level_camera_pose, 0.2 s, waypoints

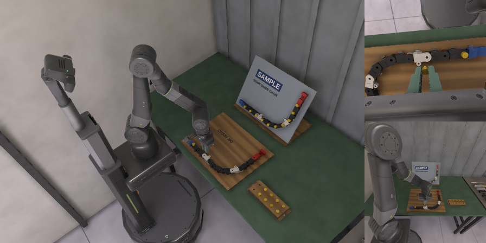R -81 1308 920, 0 100 0, -59 1 81, 13. Base. Camera 1393, -12 76 64, 99 15 0
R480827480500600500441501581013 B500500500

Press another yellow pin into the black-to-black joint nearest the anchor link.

R472828487500600500441500581007
